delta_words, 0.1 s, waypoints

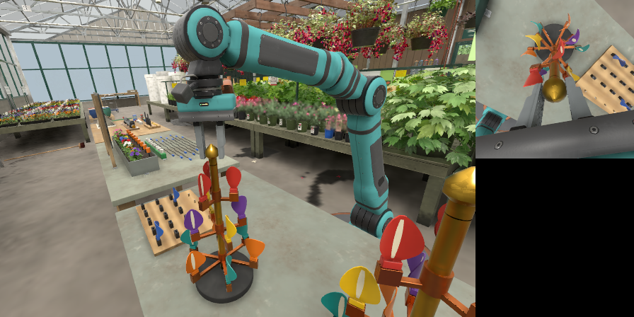R -64 151 447, 0 100 0, -99 0 11, 30. Base. Camera 509, -2 35 94, 100 5 0

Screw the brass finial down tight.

R left 1 near 1 cw 29 close 30 B500500500
